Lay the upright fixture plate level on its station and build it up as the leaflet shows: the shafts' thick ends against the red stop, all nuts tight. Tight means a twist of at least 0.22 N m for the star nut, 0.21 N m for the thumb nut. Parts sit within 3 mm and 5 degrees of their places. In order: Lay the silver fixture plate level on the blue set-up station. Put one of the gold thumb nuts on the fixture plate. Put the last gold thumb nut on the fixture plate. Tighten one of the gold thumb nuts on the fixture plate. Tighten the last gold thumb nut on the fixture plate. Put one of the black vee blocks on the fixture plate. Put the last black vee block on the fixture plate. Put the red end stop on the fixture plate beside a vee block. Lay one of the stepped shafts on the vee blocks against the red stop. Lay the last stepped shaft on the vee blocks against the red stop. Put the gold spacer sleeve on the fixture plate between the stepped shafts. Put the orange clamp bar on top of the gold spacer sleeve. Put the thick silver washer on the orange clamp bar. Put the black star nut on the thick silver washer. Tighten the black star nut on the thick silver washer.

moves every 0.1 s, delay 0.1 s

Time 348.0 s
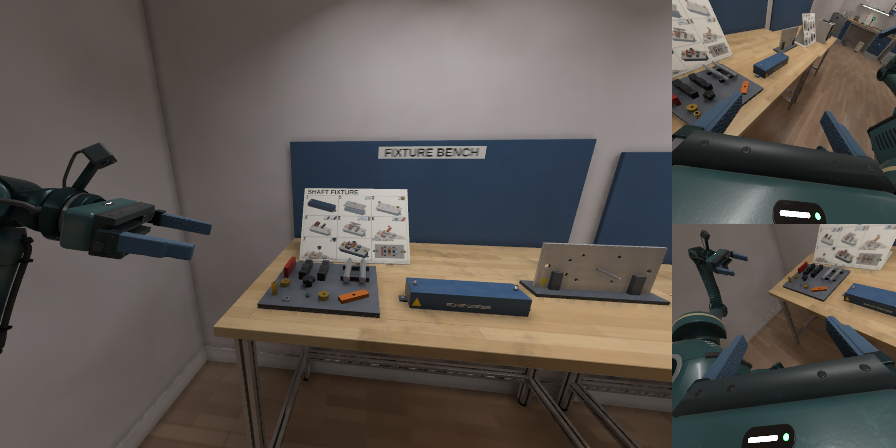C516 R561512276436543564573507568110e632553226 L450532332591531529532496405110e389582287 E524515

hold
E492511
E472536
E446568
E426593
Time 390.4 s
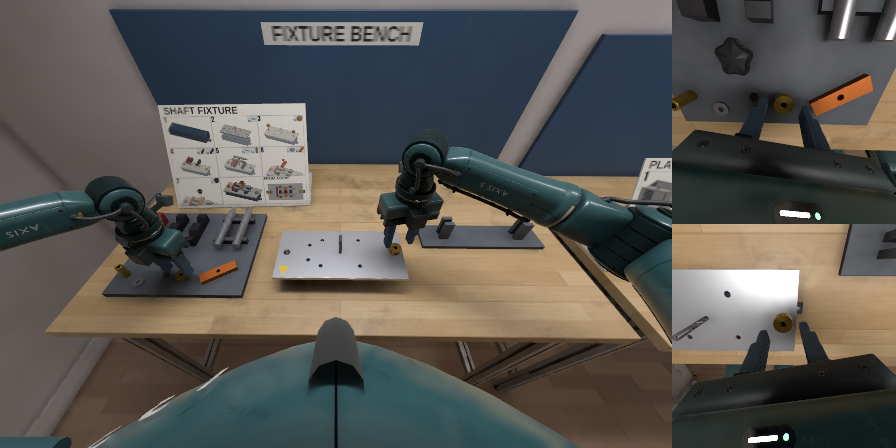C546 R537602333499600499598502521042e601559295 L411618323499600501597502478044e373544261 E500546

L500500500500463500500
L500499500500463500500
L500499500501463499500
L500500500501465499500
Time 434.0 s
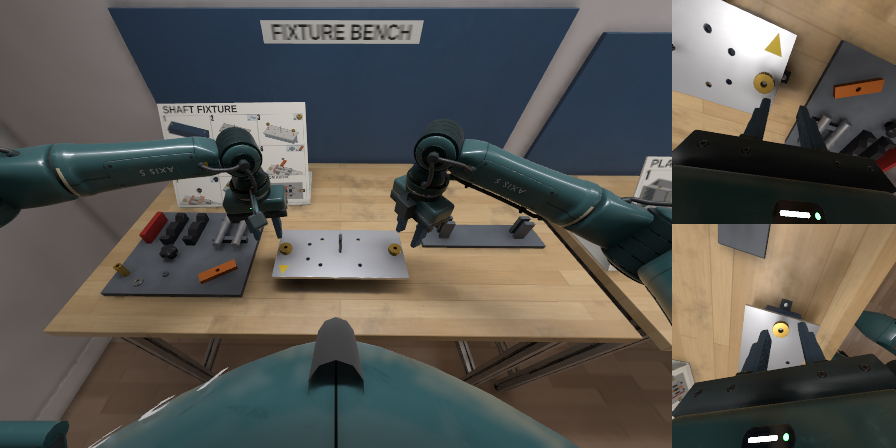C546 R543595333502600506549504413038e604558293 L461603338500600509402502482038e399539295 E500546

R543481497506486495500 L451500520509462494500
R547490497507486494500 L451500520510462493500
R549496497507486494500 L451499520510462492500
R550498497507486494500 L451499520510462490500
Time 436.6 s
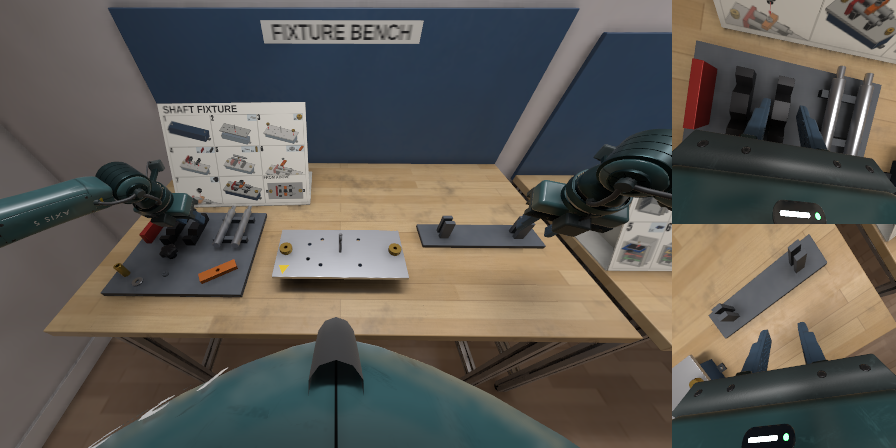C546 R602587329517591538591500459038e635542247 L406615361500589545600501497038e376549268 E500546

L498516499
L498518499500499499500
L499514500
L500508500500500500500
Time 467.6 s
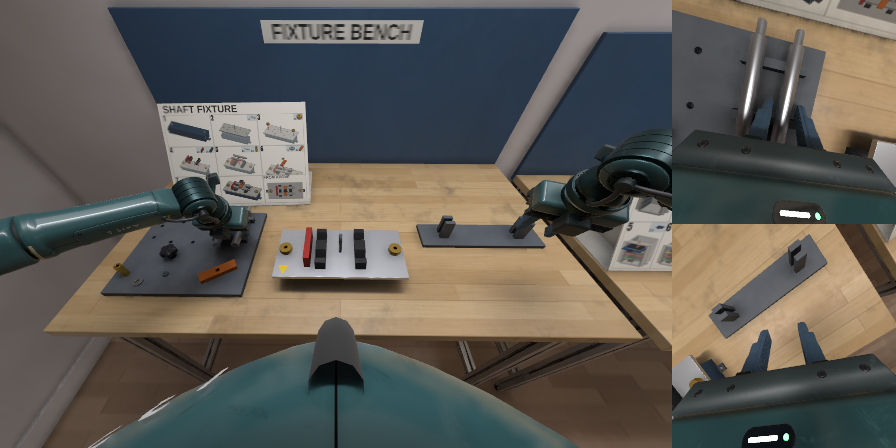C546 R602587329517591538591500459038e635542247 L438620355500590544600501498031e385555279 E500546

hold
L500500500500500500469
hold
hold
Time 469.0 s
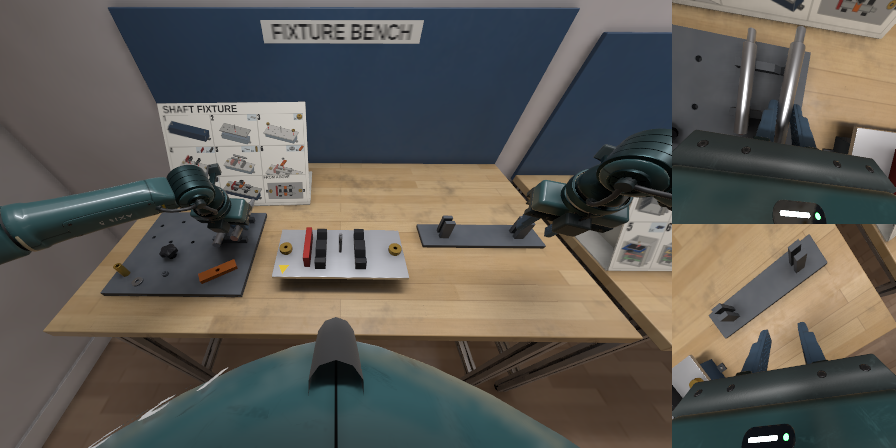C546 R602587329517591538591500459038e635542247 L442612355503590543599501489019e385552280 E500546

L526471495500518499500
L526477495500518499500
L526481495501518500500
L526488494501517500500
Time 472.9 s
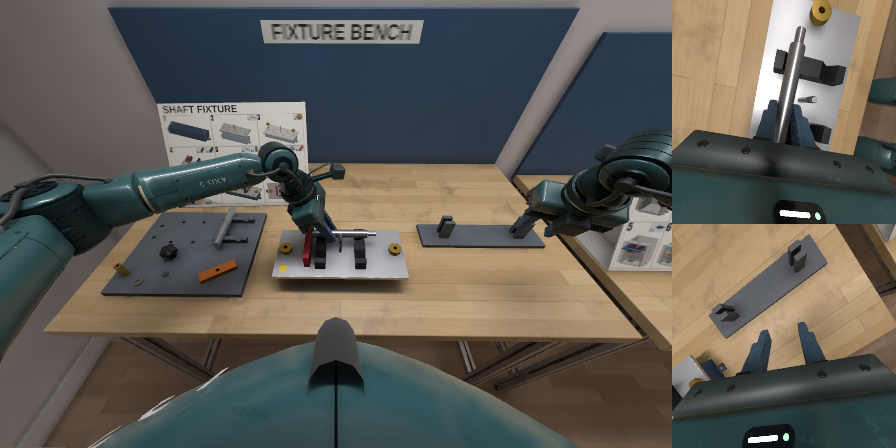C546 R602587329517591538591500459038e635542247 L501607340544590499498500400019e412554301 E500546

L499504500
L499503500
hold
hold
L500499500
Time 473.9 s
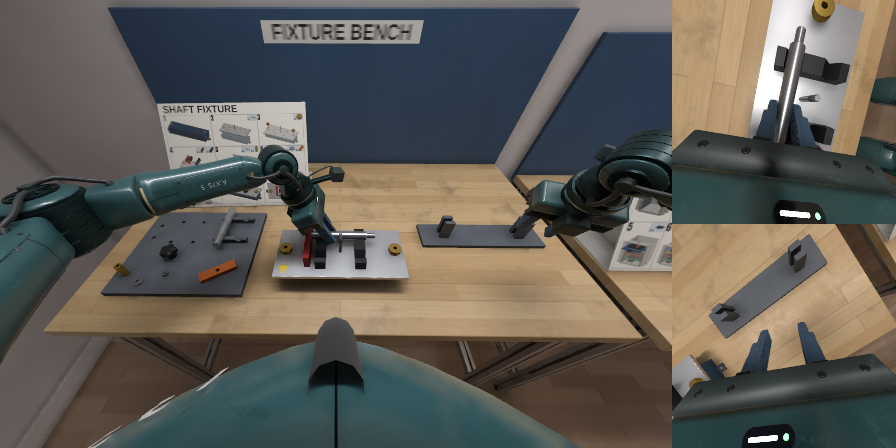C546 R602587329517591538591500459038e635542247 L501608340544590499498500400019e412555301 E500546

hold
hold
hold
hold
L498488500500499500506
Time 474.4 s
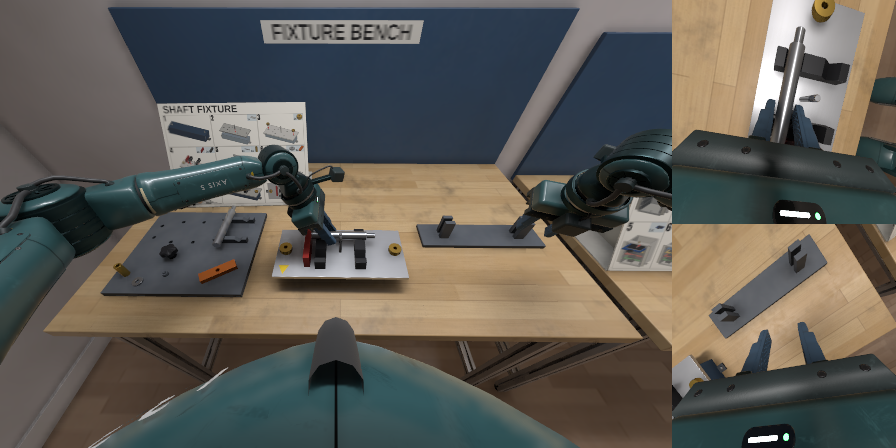C546 R602587329517591538591500459038e635542247 L501608340544590499498500400025e412555301 E500546

L494476501500497500500
L481476505501489500500
L469485507500481500500
L462492509500476500500
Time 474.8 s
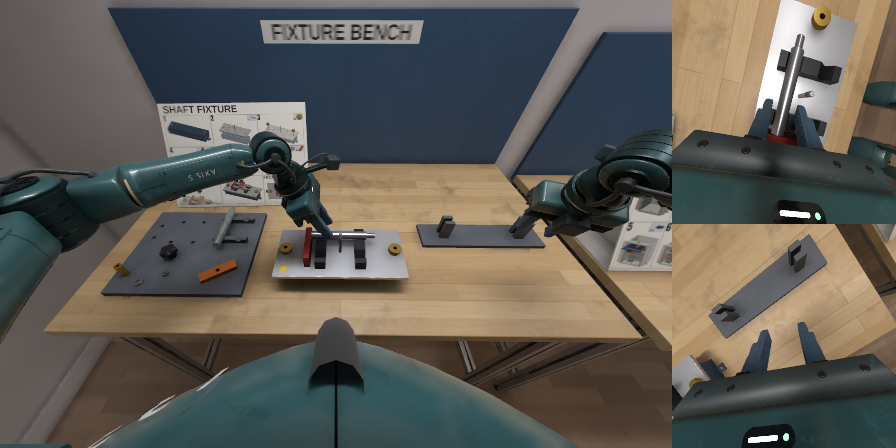C546 R602587329517591538591500459038e635542247 L497601341544590503505500400031e408551300 E500546

L461498509500476500500
L461500509500476500500
L461501509499476500500
L460501509499476501500
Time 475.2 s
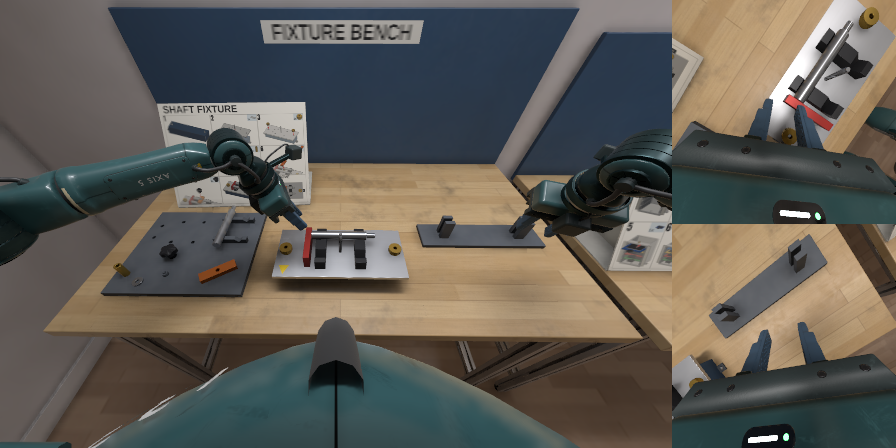C546 R602587329517591538591500459038e635542247 L482599344541590516536500407031e395549292 E500546

L460500509500476501500
L460500509500476500500
L460500509500476500500
L459500509500475501500
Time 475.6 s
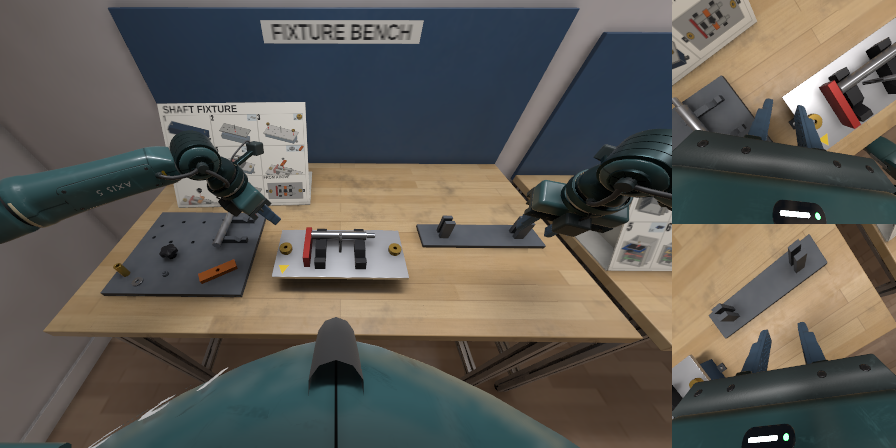C546 R602587329517591538591500459038e635542247 L463599349531590531571500429031e387548284 E500546

L459500508500475501500e488493486
L459501507500476500500
L460503508500476500500
L461513507500477500500
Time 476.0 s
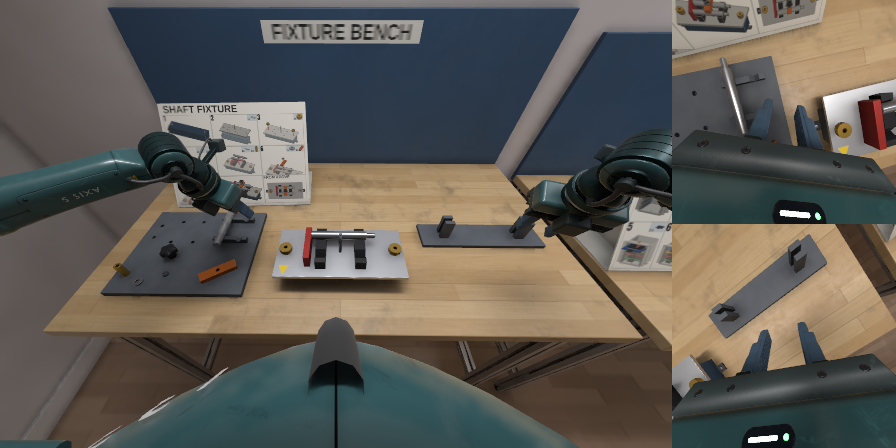C546 R602587329517591538591500459038e635542247 L445599352517590540592500460031e381546277 E500546

L463522507500479500500
L470527505500482501500
L478525504500487501500
L488520502500493500500
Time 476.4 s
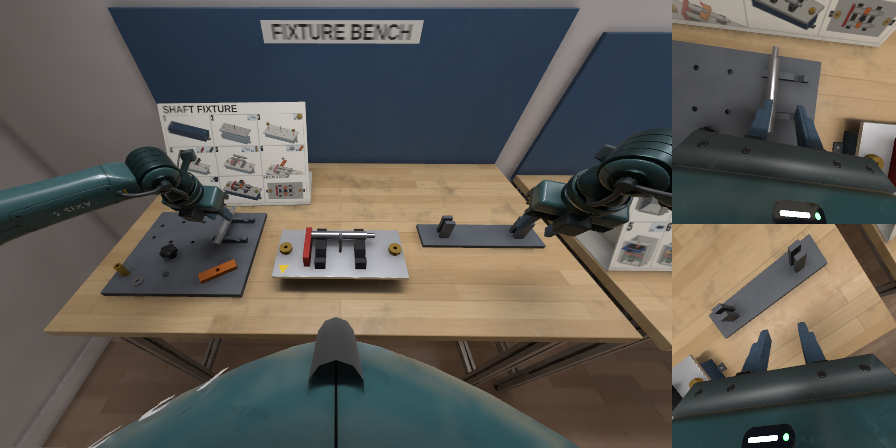C546 R602587329517591538591500459038e635542247 L429607355504590543600501490031e379548273 E500546

L495514500500497500500
L498508500
L500504500
hold
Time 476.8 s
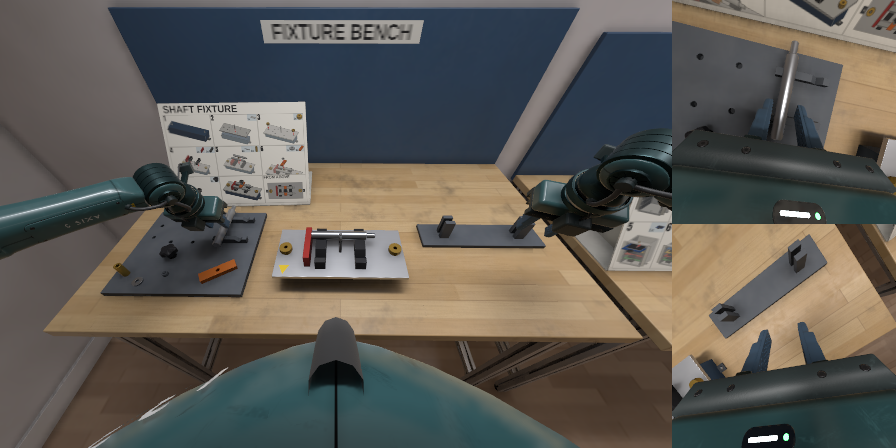C546 R602587329517591538591500459038e635542247 L426613356501590544600501497031e379551273 E500546

hold
hold
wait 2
L500508500
L500516500501499500500
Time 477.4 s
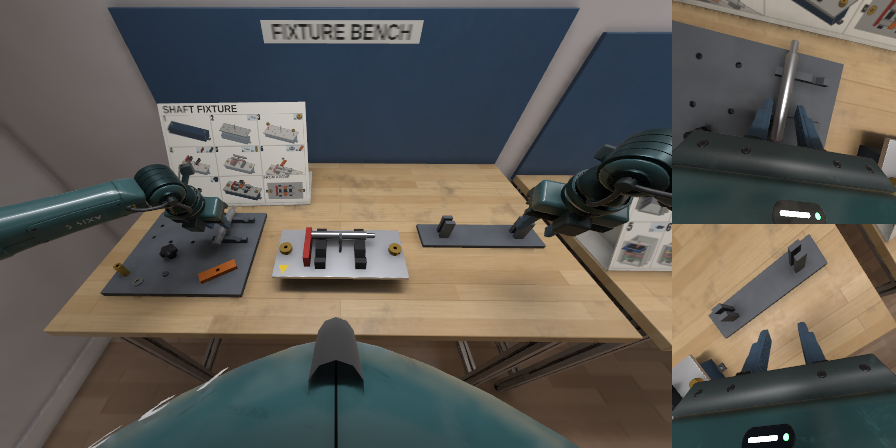C546 R602587329517591538591500459038e635542247 L426614356501590544600501497031e379551273 E500546

L500518500
L500514500
L500508500
hold
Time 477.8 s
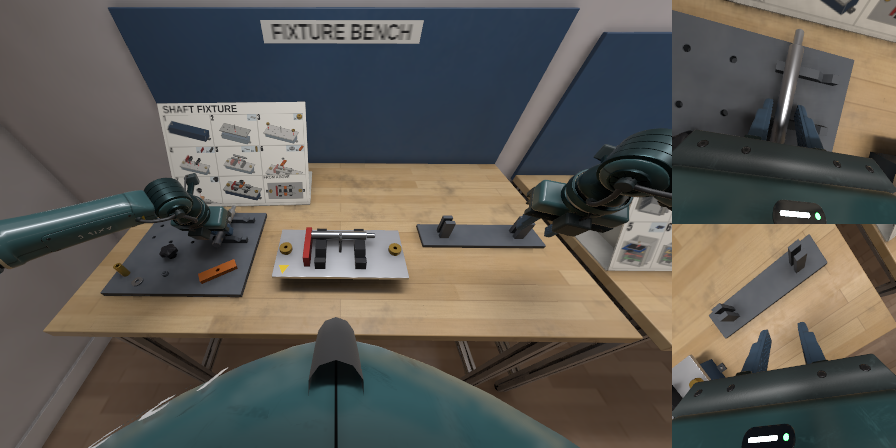C546 R602587329517591538591500459038e635542247 L426620356500590544600501498031e380553273 E500546

hold
L500499500500500500469
hold
L500500500
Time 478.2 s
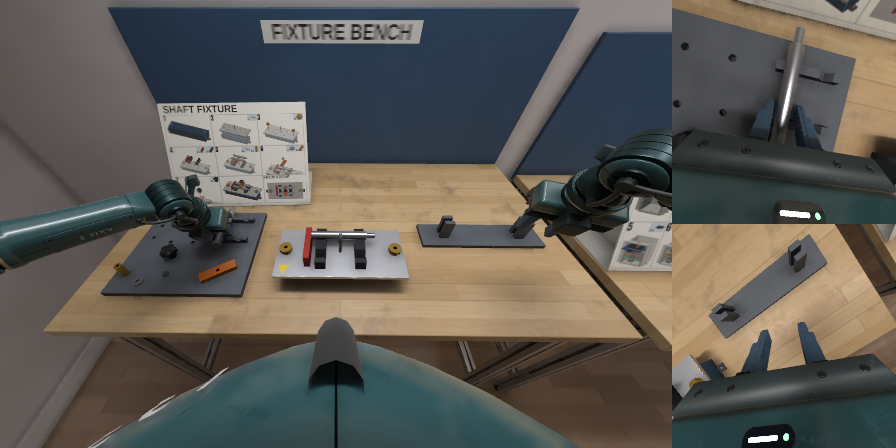C546 R602587329517591538591500459038e635542247 L426621356500590544600501498024e380553273 E500546

hold
hold
hold
L503489499500501500500
L506478498500503500500
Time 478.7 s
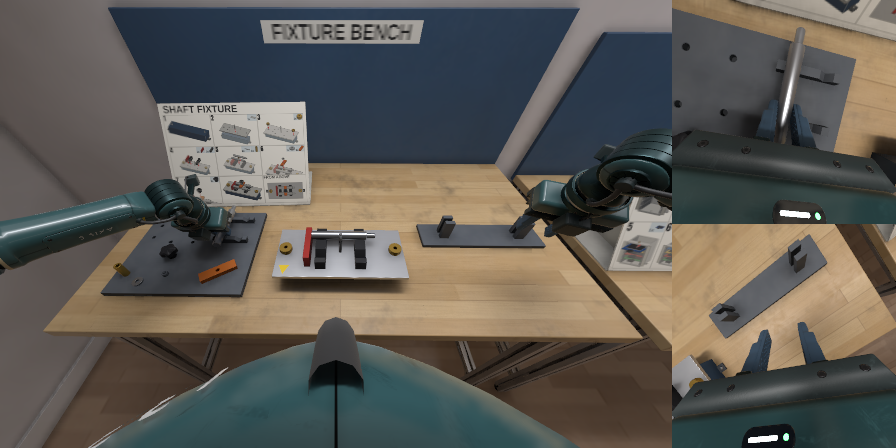C546 R602587329517591538591500459038e635542247 L426621355500590544600501498019e380553273 E500546

L515466496500509500500e496486498
L524460492500514500500e498484501
L529459490501517500500e499487501
L531461490501518500500e500487503
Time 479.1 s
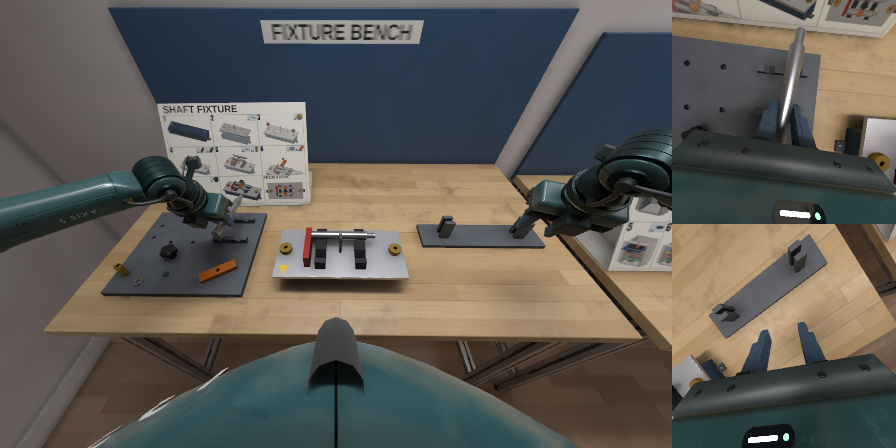C546 R602587329517591538591500459038e635542247 L434606353507590543598501483019e379549273 E500546

L532467490500518500500e502489506
L532474489500519499500
L532483489500519499500
L532492489501518500500
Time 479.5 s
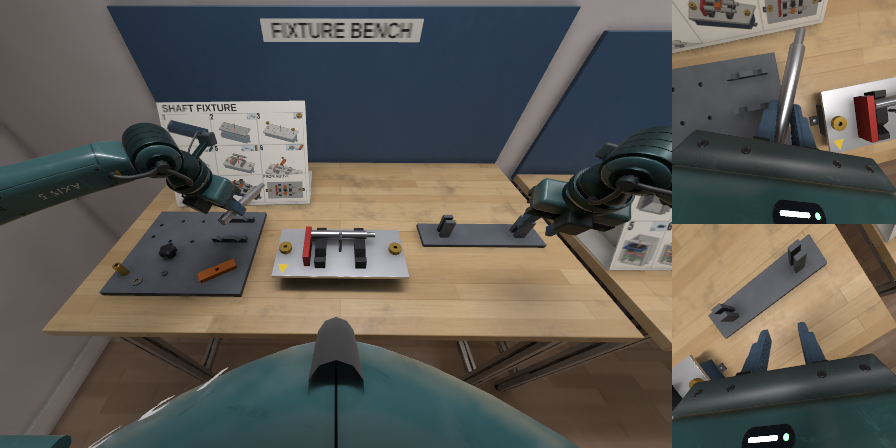C546 R602586329517591538591500459038e635542247 L445594349517590540591501459019e380544275 E500546

L531497489501518500500
L531499489500518499500
L531499488500518499500
L531499488500518500500
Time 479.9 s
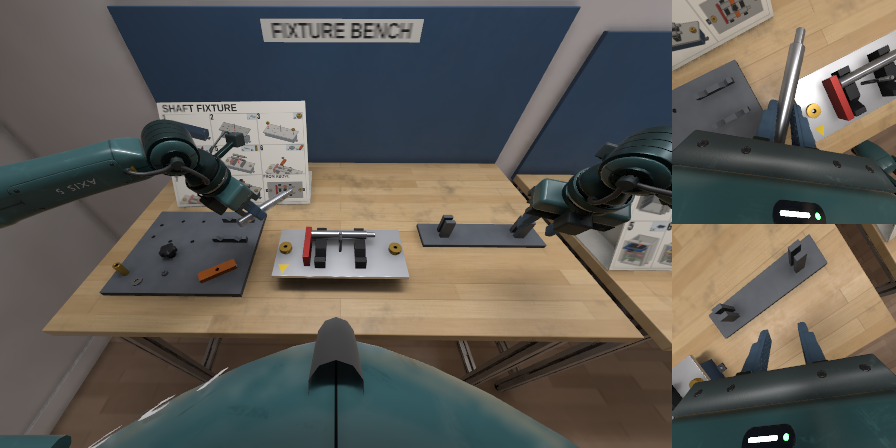C546 R602586329517591538591500459038e635542247 L461592343529590533574500433019e383544280 E500546

L531499488500518500500
L531499489500518499500
L530499488501518499500
L530498488501518499500e515499514
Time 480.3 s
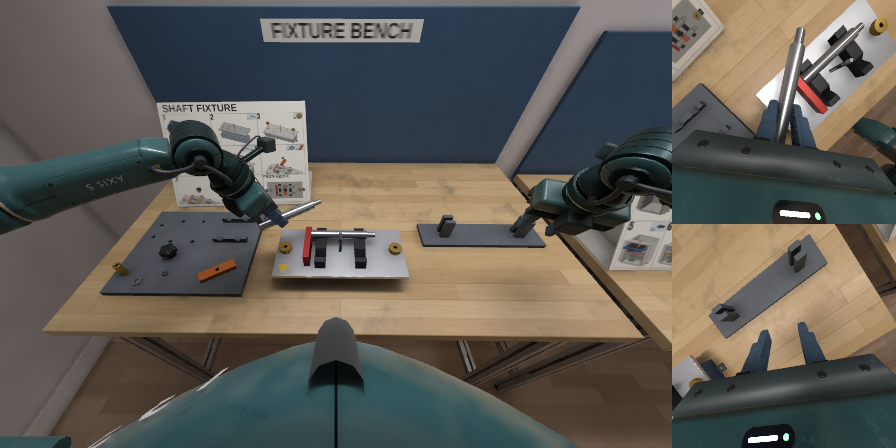C546 R602586329517591538591500459038e635542247 L475592338537590523553500415019e388545285 E500546

L530498488500518500500e516498515
L530499488500518500500e517500515
L530500488500518499500
L530499488500518499500
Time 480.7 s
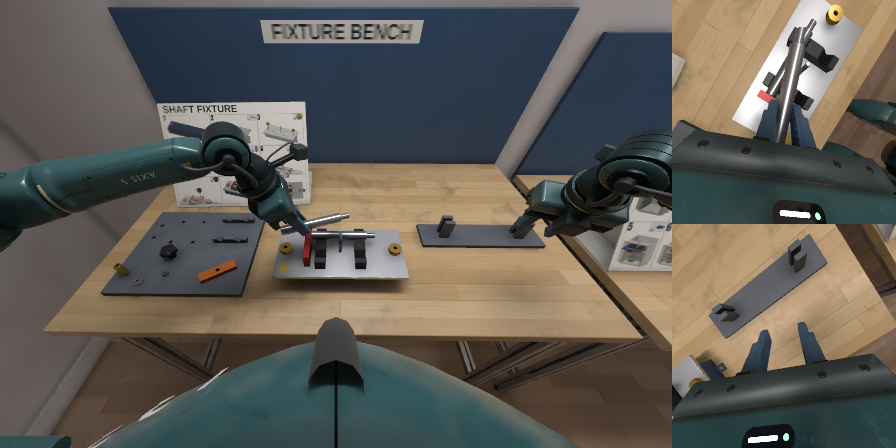C546 R602587329517591538591500459038e635542247 L488592333542590512528500404019e395546292 E500546

L529500488500517499500
L527504489501516499500
L519515492501512499500
L511523494500507500500
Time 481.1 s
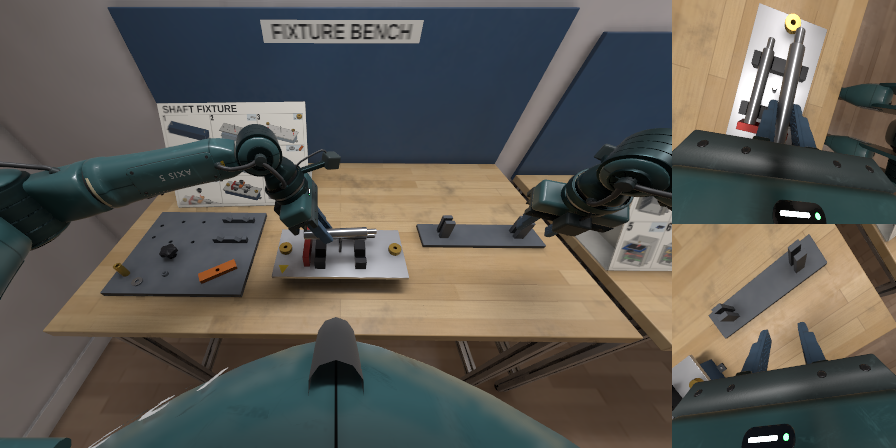C546 R602587329517591538591500459038e635542247 L499593328544590503505500400019e404548298 E500546

L505521497500503500500
L502514499
L500508500
hold
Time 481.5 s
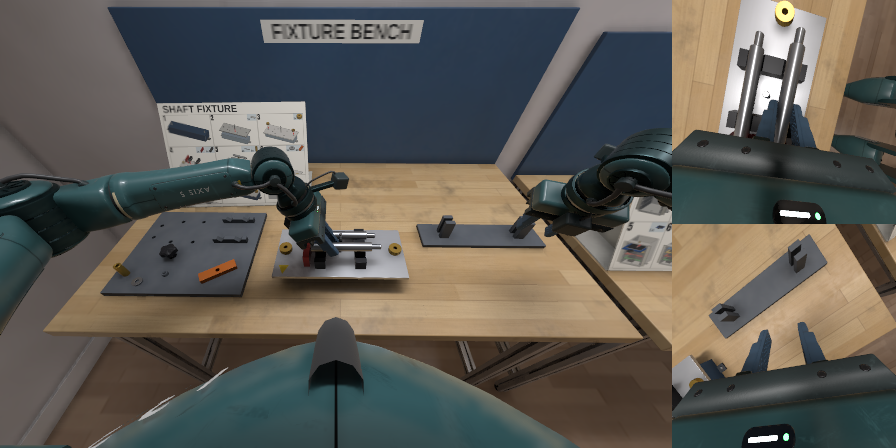C546 R602587329517591538591500459038e635542247 L502603327544590500499501400019e407552299 E500546

L500500500
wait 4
L499500500
L499502500499501499500
L498503500
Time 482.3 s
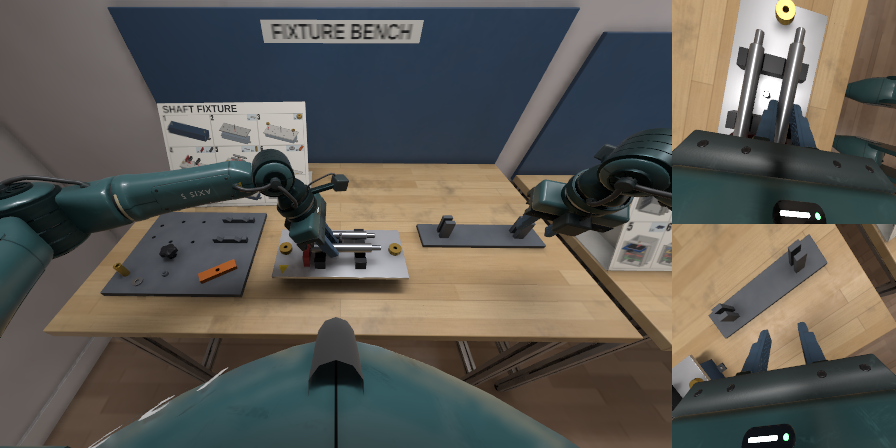C546 R602587329517591538591500459038e635542247 L502603327544590500499501400019e407553299 E500546

L498504500
L498504500
L499504500
L499503500
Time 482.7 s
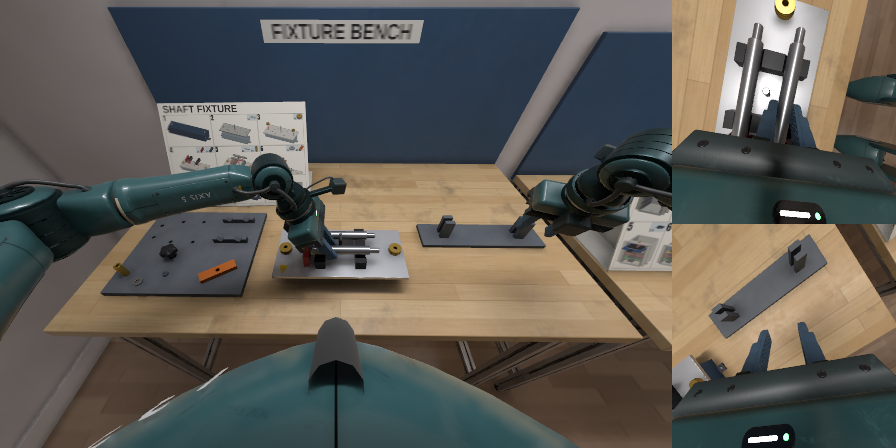C546 R602587329517591538591500459038e635542247 L501605327545589499498500400019e407554298 E500546

L499504500
L498504500
L499504500
L499503500
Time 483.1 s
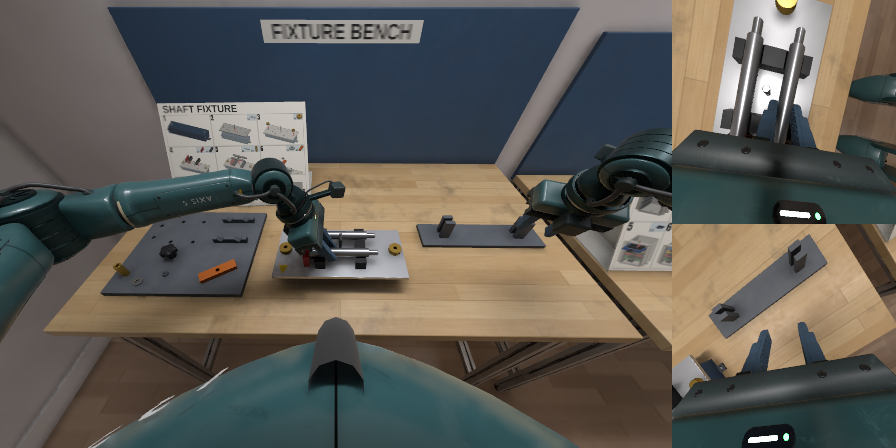C546 R602587329517591538591500459038e635542247 L501607327545589499498500400019e406555298 E500546

L500502500500500500500
L500499500
hold
hold
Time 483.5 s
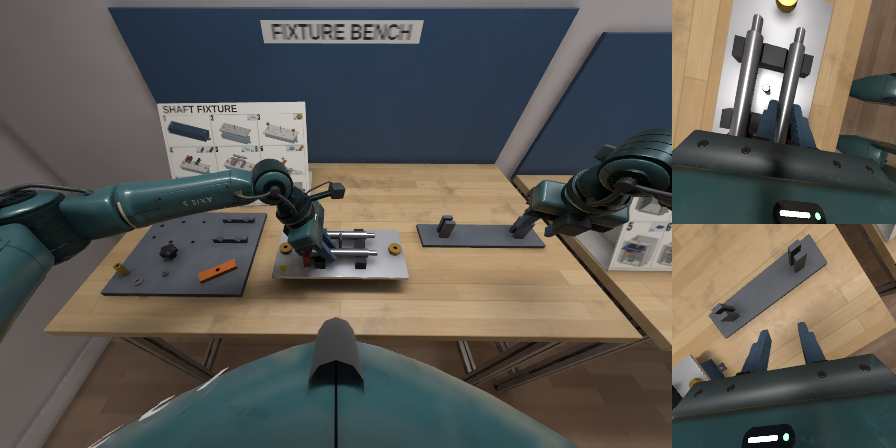C546 R602587329517591538591500459038e635542247 L501608327544590499498500400019e406555298 E500546

hold
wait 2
L500500500500500500514
L500500500500500500506
hold
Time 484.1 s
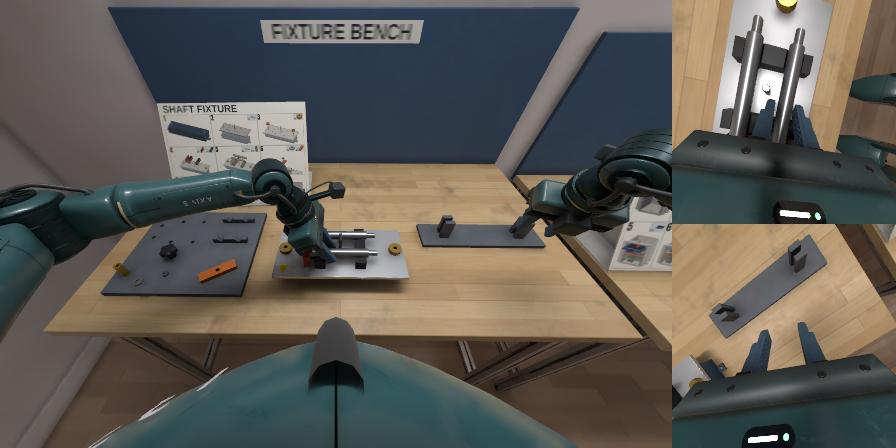C546 R602587329517591538591500459038e635542247 L501608327544590499498500400030e406555298 E500546

hold
hold
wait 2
L498487500500499500505
L493475500500496500500
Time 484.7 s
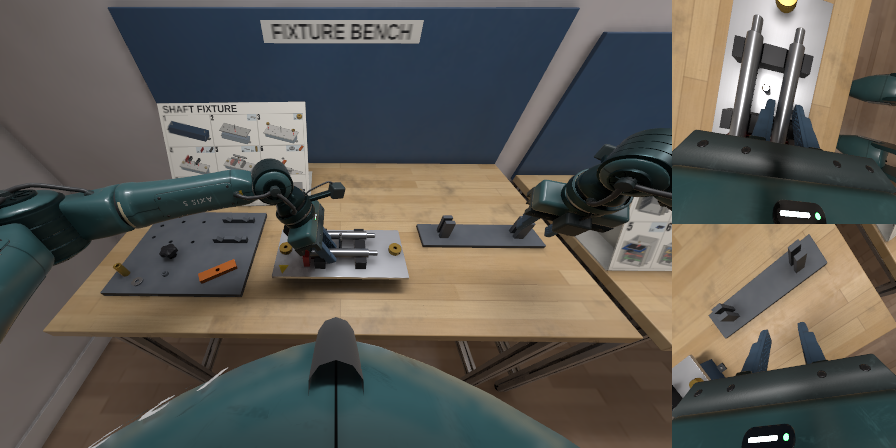C546 R602587329517591538591500459038e635542247 L501608327544590499498500400025e406555298 E500546

L479476500500489500500
L466485501500482500500
L457493501500478500500
L456498501499476500500
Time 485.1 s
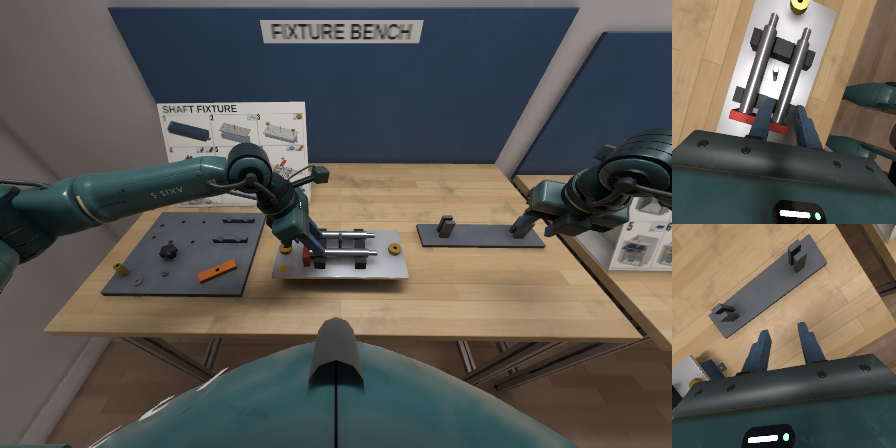C546 R602587329517591538591500459038e635542247 L494599327544590504510500400030e398551294 E500546

L456500501499476500500
L455500501500477501500
L454500501500477501500
L454501500499476500500
